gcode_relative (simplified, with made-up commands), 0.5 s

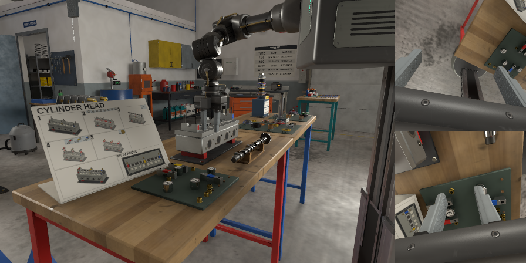R 413 -233 156, 0 0 -100, -96 28 0, 42. L 583 286 470, 0 0 -100, 0 -100 0, 110. Base. Camera 197 679 343, 27 -94 -21, -96 -28 0

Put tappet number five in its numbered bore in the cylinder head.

T1 G91 G1 X-17.3 Y60.9 Z-75.1 A-0.1 B-0.1 C-0.5 S41.9
